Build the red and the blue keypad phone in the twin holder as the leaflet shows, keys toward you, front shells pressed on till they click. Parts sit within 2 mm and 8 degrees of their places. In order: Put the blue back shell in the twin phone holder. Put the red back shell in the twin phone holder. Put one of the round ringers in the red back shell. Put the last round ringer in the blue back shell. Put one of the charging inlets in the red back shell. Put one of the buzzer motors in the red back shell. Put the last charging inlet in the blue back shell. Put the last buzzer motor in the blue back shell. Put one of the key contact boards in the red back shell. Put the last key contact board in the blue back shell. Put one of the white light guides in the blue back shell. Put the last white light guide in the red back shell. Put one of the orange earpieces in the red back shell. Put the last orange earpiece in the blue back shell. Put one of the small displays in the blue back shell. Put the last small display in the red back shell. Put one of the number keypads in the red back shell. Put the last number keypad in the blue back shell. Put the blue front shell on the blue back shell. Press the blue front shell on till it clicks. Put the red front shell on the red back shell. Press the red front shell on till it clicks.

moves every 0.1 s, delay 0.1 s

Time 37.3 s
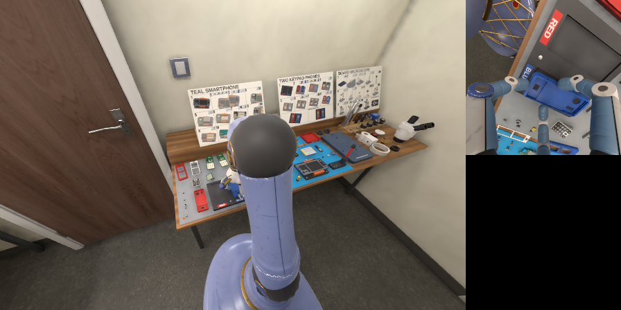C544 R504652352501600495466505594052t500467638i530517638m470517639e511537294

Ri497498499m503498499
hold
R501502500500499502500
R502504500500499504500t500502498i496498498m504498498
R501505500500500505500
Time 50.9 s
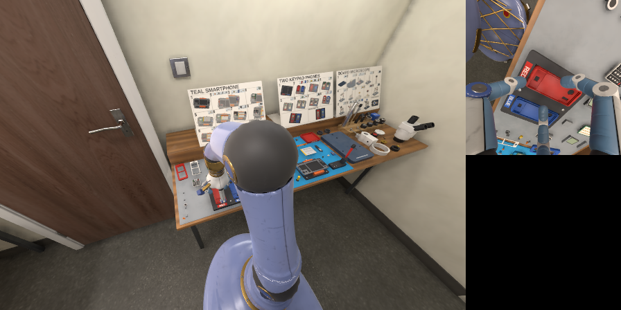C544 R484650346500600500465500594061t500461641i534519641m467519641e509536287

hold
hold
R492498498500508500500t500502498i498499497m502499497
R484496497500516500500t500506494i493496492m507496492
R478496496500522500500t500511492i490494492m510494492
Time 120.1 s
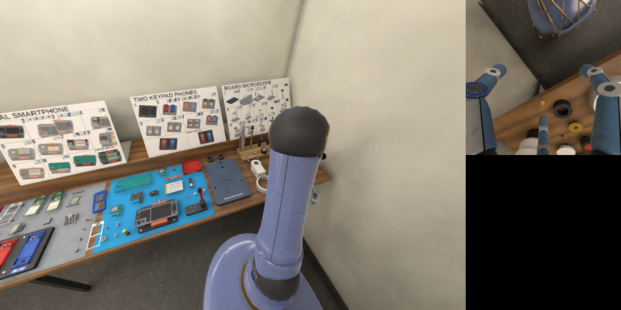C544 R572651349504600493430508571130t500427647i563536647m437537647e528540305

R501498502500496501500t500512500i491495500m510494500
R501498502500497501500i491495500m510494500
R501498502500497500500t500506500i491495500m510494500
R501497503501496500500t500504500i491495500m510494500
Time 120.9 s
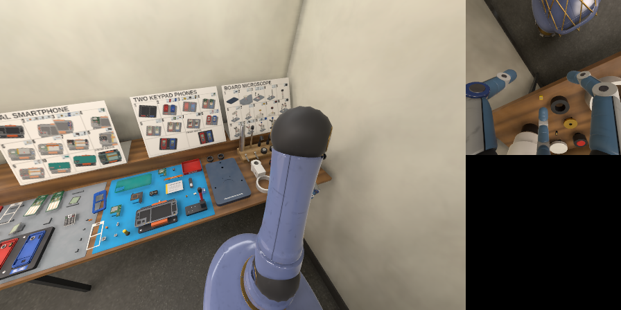C544 R573649351503600494423506564086t500445647i543525647m459524647e529540304

R501497502501497501500t500508499i490494490m511494488
R501498502501496501500t500509498i489494487m510494490
R501498502500496500500t500511493i490494491m510494494
R501499503500496500500t500512489i490495495m509495497
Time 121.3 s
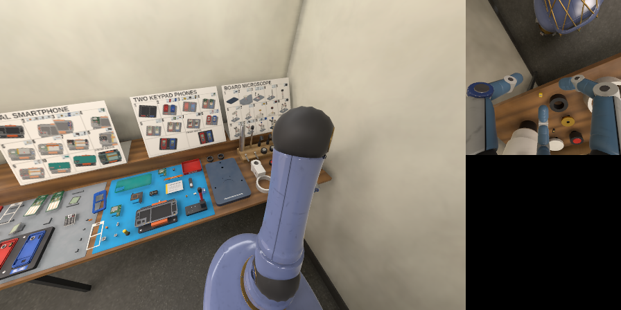C544 R573648352503600495420505559057t500456645i529517636m473516634e529539304

R501500503501495501500t500512488i491495498m509495499
R501501503501494501500t500510492i490494499m507496499
R501501504501494501500t500507497i495497500
R502501504500494500500t500506500i496497500m505497500e498502505
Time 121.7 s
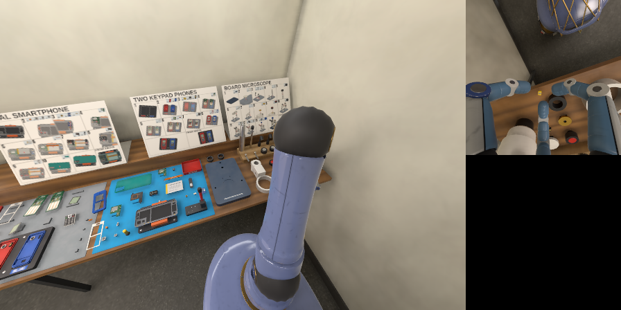C544 R574649354502600496415504553031t500471633i518511633m482510633e530540305

R502500503500495500500t500505500i497498500
R501500503501495501500t500505500i497498500
R501500503501495501500t500507500
R502501504501494500500
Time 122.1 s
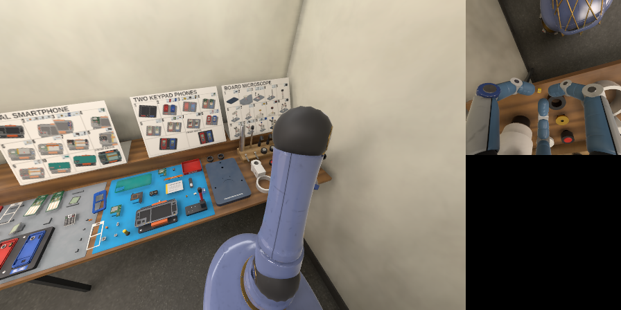C544 R575649355501600497412503547021t500477633i515508633m486508633e530540306

R502501504501494500500t500505500
R502501503501495501500t500501499i497499499m502499499
R501500503501495501500t500501498i497498498m503498498
R501501503500495500500t500501500i501500500m499500500
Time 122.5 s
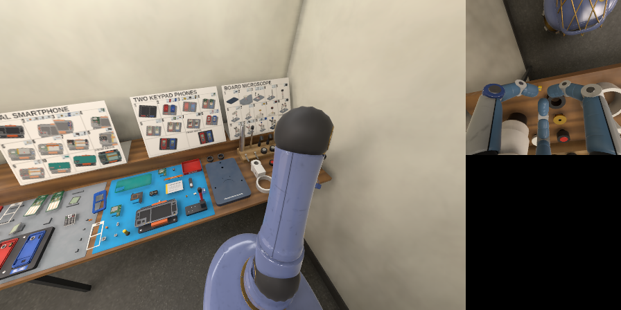C544 R575649357501600498408502539015t500483632i513508632m487507632e531541307

R501501502500496500500i502501501
R501502502500497500500i502501501m498501501
R501502502501498500500
R500502502501498500500
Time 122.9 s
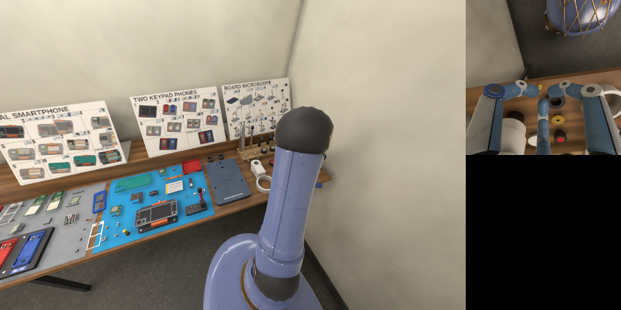C544 R576650358501600498406501534016t500484633i514508633m486507632e531541308

R500502501500498500500
R500502501500497501500
R501502502
R501501501501498500500
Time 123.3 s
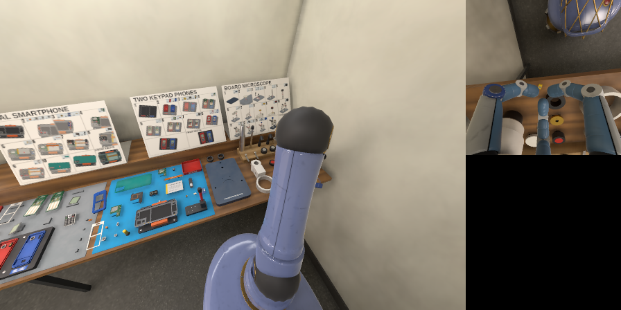C544 R576651358500600499405501531016t500484633i514508633m486508632e532542308

R501501501501497500500
R501502501
R501502502500498500500
R500502502500498500500
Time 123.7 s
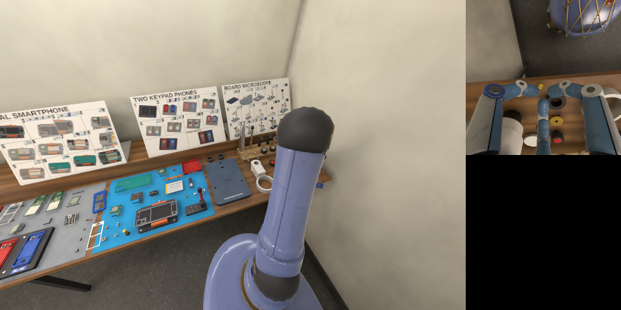C544 R576652359500600500404500528016t500484633i514508633m486507632e532542309

R500501501500498500500
hold
hold
R500507501
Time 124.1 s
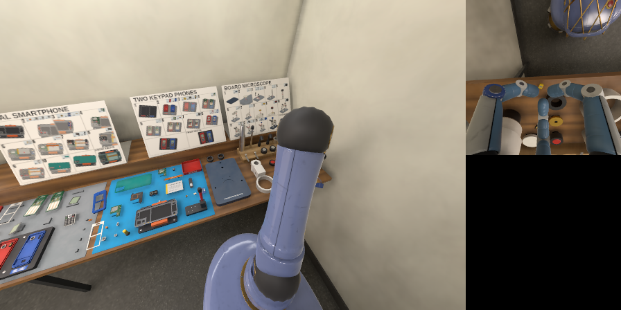C544 R576652359500600500403500526016t500484633i514508633m486508632e533542309

R501514503
R501517506
R501516507
R500515506
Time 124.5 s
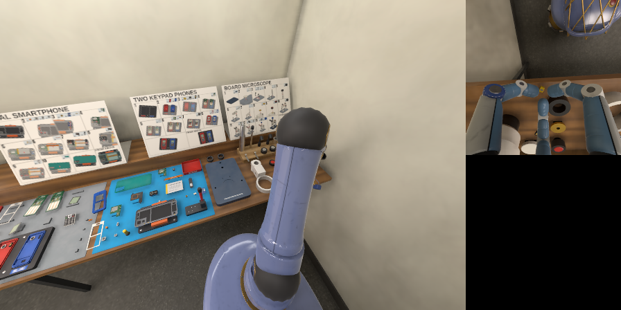C544 R576657361500600500403500526016t500484633i514508633m486508632e534544313

R500513504
R500508501
hold
hold
